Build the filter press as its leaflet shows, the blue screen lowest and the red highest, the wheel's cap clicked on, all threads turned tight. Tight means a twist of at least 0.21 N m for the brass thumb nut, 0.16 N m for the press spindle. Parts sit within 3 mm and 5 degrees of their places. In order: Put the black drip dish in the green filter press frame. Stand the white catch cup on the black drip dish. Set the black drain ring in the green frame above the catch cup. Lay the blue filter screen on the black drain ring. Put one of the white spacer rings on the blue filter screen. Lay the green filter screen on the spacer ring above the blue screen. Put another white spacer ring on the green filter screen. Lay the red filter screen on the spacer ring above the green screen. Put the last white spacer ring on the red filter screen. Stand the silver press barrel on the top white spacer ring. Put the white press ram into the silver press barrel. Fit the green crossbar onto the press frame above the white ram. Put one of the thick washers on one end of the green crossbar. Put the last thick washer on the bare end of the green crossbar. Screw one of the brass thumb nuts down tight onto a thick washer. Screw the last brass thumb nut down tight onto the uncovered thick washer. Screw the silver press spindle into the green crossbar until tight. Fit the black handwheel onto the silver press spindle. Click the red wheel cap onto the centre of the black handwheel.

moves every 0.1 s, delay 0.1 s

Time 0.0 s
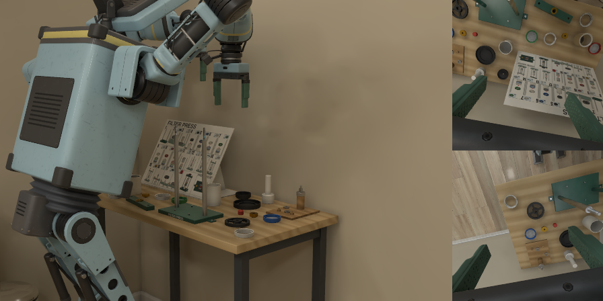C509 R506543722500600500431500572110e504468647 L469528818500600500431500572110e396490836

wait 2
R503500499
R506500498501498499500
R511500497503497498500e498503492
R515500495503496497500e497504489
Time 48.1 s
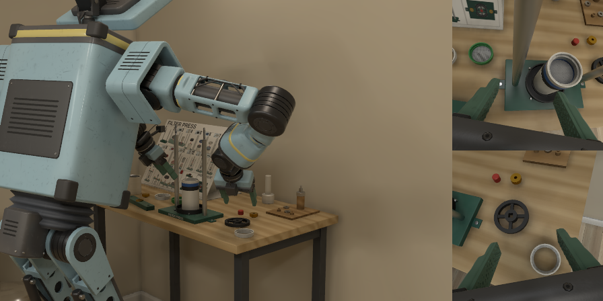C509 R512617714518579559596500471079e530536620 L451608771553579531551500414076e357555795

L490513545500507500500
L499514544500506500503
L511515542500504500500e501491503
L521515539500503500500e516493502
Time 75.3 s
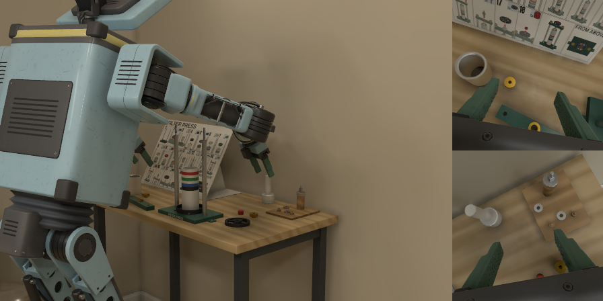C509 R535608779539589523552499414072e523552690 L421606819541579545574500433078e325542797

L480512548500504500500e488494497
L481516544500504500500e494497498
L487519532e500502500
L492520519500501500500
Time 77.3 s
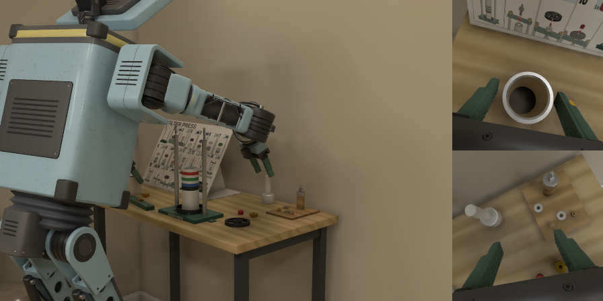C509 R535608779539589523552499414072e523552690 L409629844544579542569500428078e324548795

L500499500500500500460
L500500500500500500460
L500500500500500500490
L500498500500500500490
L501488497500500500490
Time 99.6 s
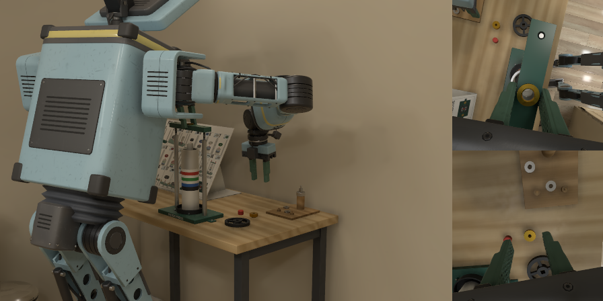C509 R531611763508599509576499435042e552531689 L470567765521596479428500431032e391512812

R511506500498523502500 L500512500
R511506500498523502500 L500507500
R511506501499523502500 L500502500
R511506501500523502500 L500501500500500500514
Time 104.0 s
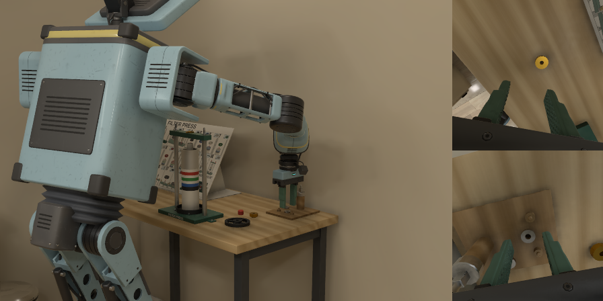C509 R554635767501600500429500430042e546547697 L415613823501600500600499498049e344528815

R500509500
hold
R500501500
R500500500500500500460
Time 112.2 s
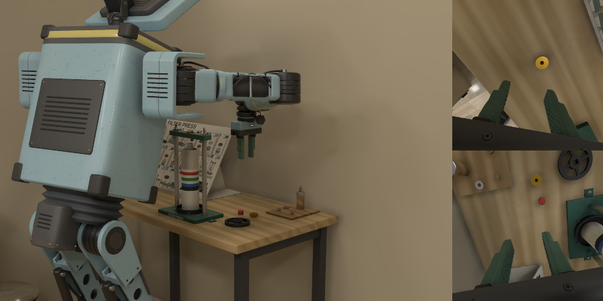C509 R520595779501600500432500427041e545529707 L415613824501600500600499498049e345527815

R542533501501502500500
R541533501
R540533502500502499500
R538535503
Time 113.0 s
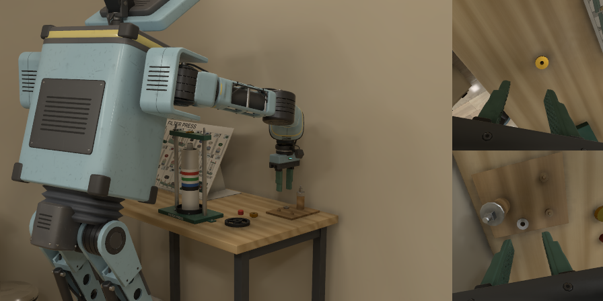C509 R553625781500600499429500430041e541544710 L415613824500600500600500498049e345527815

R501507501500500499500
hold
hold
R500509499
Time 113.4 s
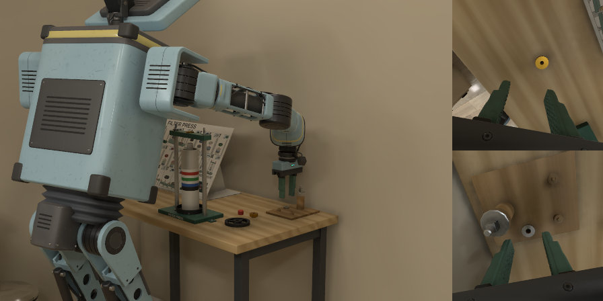C509 R554629782501600500429500430041e539546711 L415613824501600500600499498049e345527815

R499519499
R499522500
R500518501
R500513501
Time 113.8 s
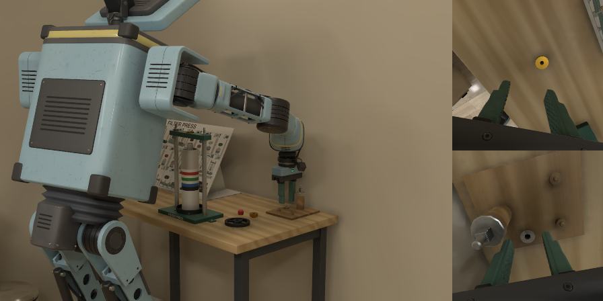C509 R554635781501600499429500430041e537549713 L415613824501600500600499498049e345527815

R499509500
hold
R500501500
R500500500500500500460
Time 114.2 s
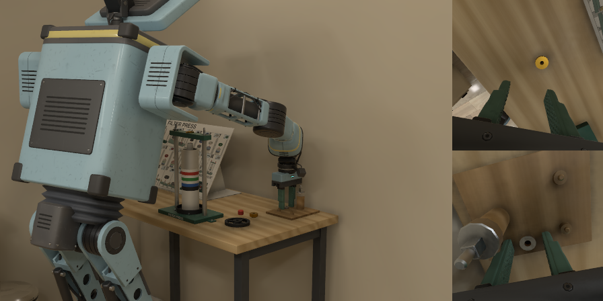C509 R554639781501600500429500430041e535552714 L415613824501600500600499498049e345527815

hold
hold
hold
R500498500
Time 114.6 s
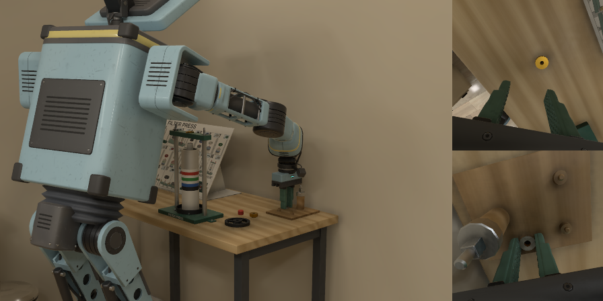C509 R554639782501600500429500430021e535552714 L415613824501600500600499498049e345527815

R499485500
R495470499
R486459497500499500500
R475457495e518473482
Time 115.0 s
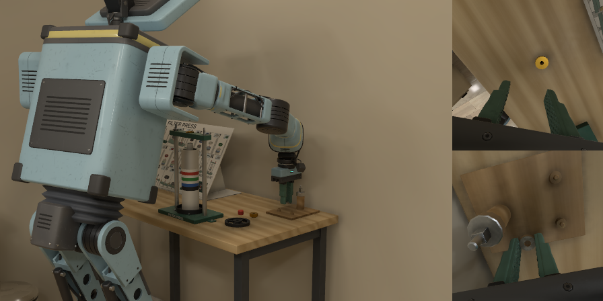C509 R553633782501600500429501430021e538548711 L415613824501600500600499498049e345527815

R467457494500498501500e515473484
R462459493499498501500e511476486
R461461492499498501500e509480489
R461461491e507481491
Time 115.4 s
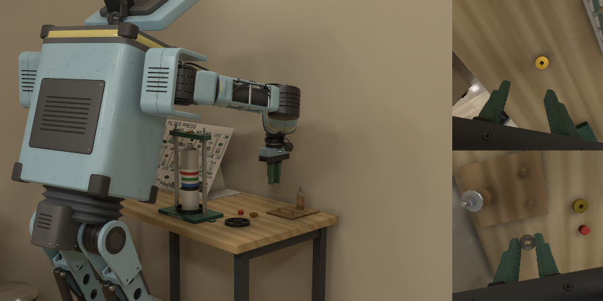C509 R541615778501600500431501428021e545537704 L415613824501600500600499498049e345527815

R462460491
R462459492500499500500
R461461491
R461460491
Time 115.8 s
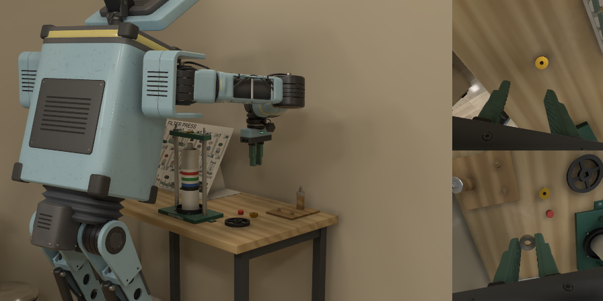C509 R525598774501600501432501427021e548529701 L415613824501600500600499498049e345527815

R461460490499501501500e499480504
R461461490e497479507
R460462489499502501500
R460462488
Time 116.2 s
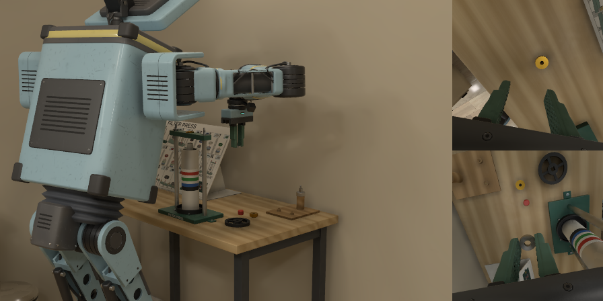C509 R508581769501600501431501428021e548521702 L415613824501600500600499498049e345527815

R460464486499501500500
R459467484499501500500
R460473481
R464479480500501501500e493483508
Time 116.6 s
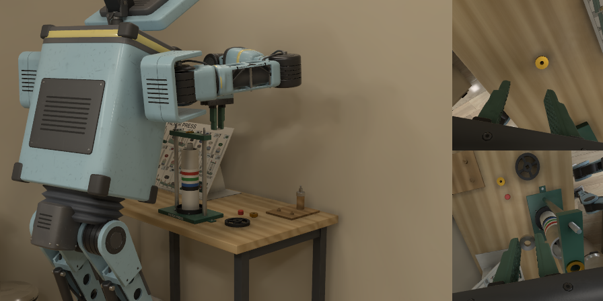C509 R491565762501600500429501429021e545514707 L415613824501600500600499498049e345527815

R474491484
R484501490
R492504496
hold
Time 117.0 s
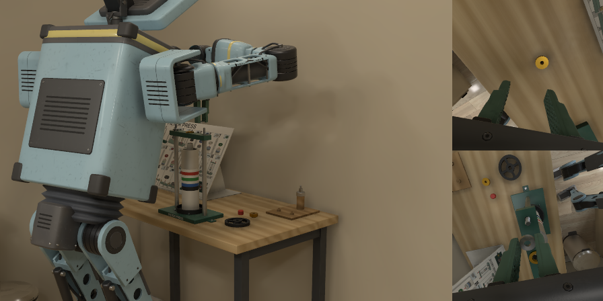C509 R480560755501600501428501430021e542509709 L415613823501600500600499498049e345527815

hold
hold
R504501496
R507501492
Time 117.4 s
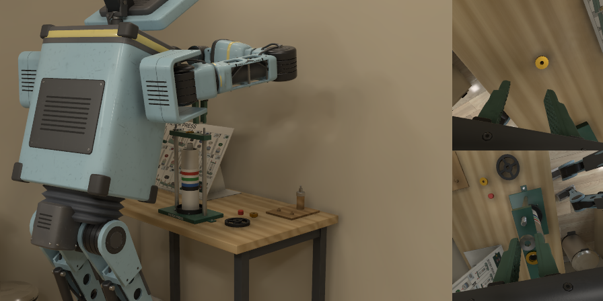C509 R479561755500600500429501430021e542509710 L415613824501600500600499498049e345527815

R508501491
R507502493
R505503496
R503504498
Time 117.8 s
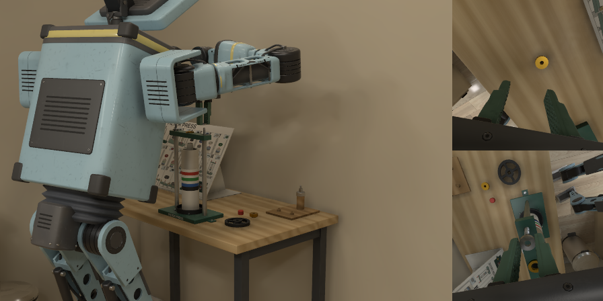C509 R483561752500600501429501430021e545510706 L415613823501600500600499498049e345527815

R501505498
R500505499
R500505500
R500505500
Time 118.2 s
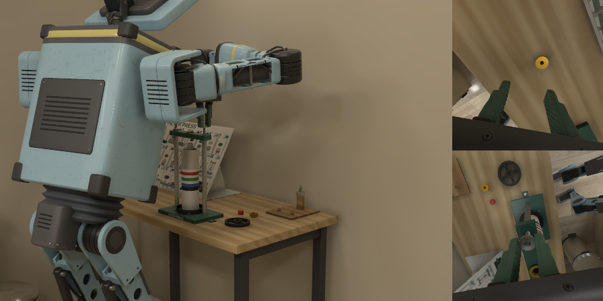C509 R483563751500600500429501430021e545511705 L415613824501600500600499498049e345527815

R500504500
hold
hold
hold
R500507500
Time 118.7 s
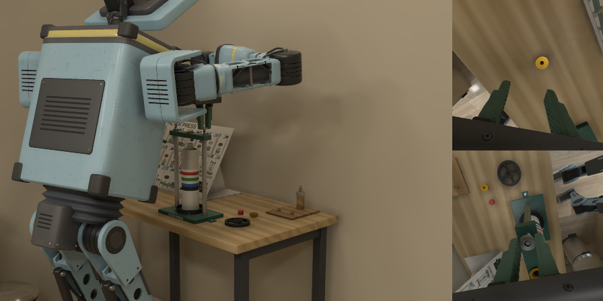C509 R483565751500600500429501430021e545512705 L415613824501600500600499498049e345527815

R500513500
R500512500
R500507500
R500504500
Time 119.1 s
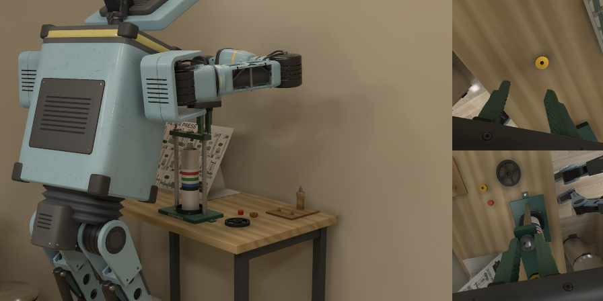C509 R483569751500600500429501430021e546515705 L415613824501600500600499498049e345527815

R500502500500501500514
hold
hold
hold
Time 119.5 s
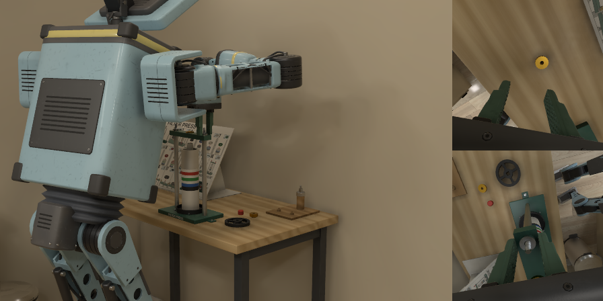C509 R483570751500600500428501431035e546515705 L415613824501600500600499498049e345527815

R500498500
R500488499
R502478498
R505480495
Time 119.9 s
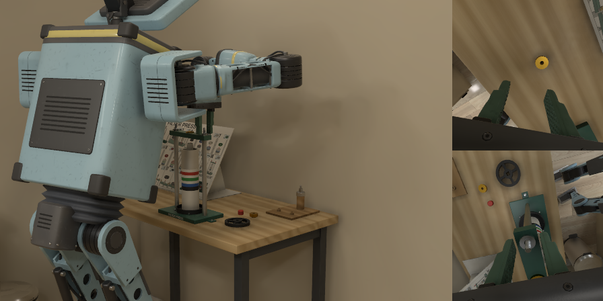C509 R483568751500600500428501431035e546514705 L415613824501600500600499498049e345527815

R510490492
R516506488e508501480
R521519486500500500503
R526531490500502500500
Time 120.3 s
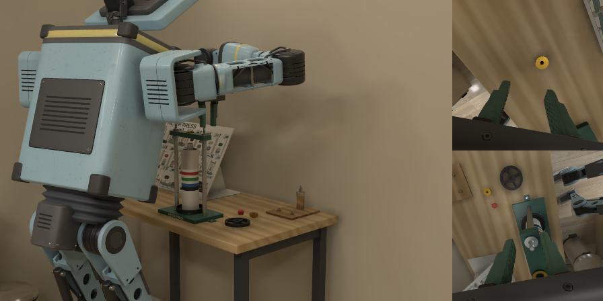C509 R488563748500600500428501431035e548512699 L415613824501600500600499498049e345527815

R529538496500503500503
R528542502500503500500
R527543506500502499500
R526544509
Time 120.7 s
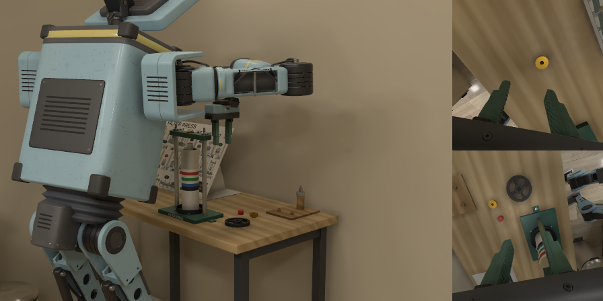C509 R499579746500600500426500433041e552521689 L415613823501600500600499498049e345527815

R525544511500499500505e500517497
R524544512500498500500e499515500
R524544513501497500500e498517502
R524544513501497500500e498518503
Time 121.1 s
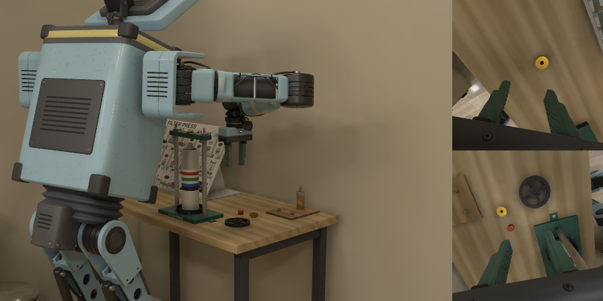C509 R510598751500600499426500432046e552529688 L415613824501600500600499498049e345527815

R525544511
R524543511
R522543509500500499503
R515539506
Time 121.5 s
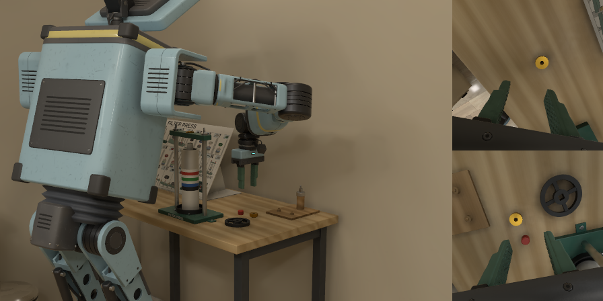C509 R520617756500600500428500430046e551537689 L415613824501600500600499498049e345527815

R508531504
R503517502501500500500
R501505501
hold
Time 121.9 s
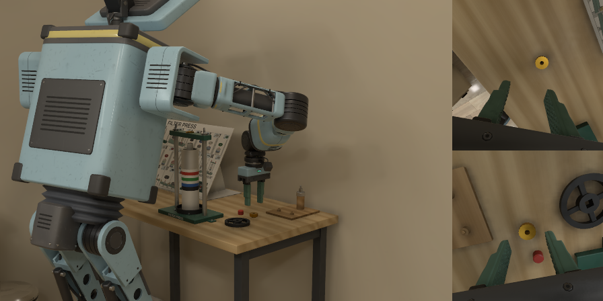C509 R524630758501600499429500430049e549544692 L415613824501600500600499498049e345527815

hold
R500510500
R500519500e497506505
R499522500
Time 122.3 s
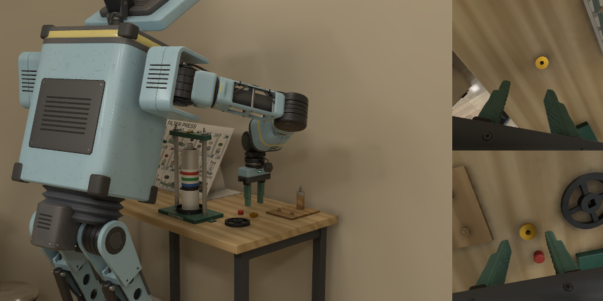C509 R525632758501600500429501430049e549544692 L415613824501600500600499498049e345527815

R500518501
R500514500
R500509499500500500460
R500504500500500500460
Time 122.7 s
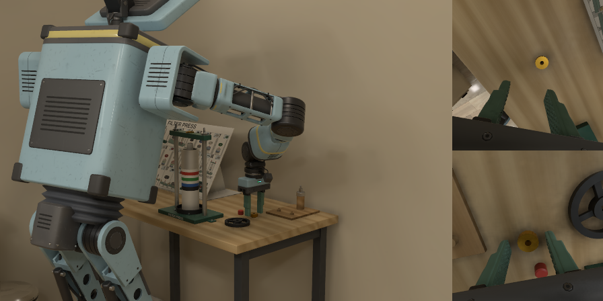C509 R524640758500600500429500430049e547548694 L415613824501600500600499498049e345527815

R500501500500500500460
hold
R500497500500499500500 L501502501500499500500
R499483500500495500500 L505510503500494500500
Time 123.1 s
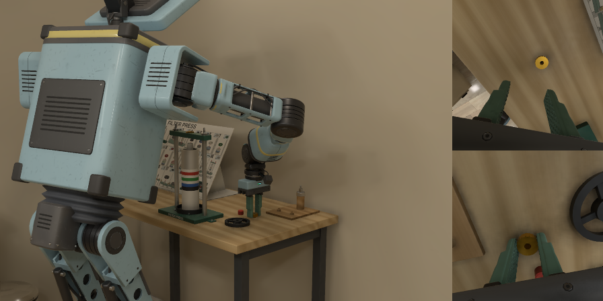C509 R524641758500600500429500430027e547548694 L415613824501600500600499498049e345527815

R497469499501489500500 L510519507500490500500
R495462497500478500500 L514525509500487500500
R493462496500468500500e507477495 L515528510500485500500
R492465495500463500500e506477496 L511528508501488500500
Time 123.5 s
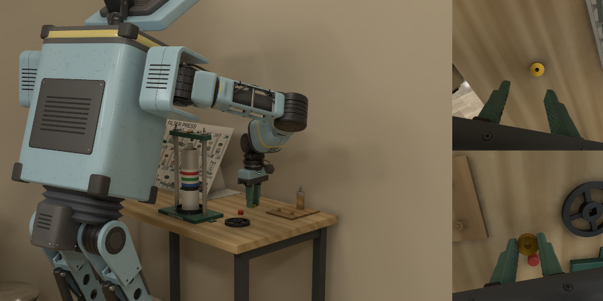C509 R523630757501600500443501418027e549543691 L419620826500600500599500511049e350531816

R491468494499461500500e504480496 L507524505501493500500
R490467494499461500500e503482496 L503514502500497500500
R489464495500462500500e503481495
R488463494500462500500e503480495
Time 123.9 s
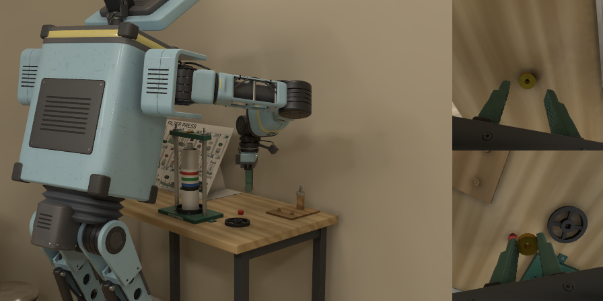C509 R520615755501600500496500400027e552534689 L422630829500600500597500524049e356537816

R488461494500462500500e503480496
R487461494499461500500e502481497
R485461494499461500500e501481498
R484461495500462500500e500480499
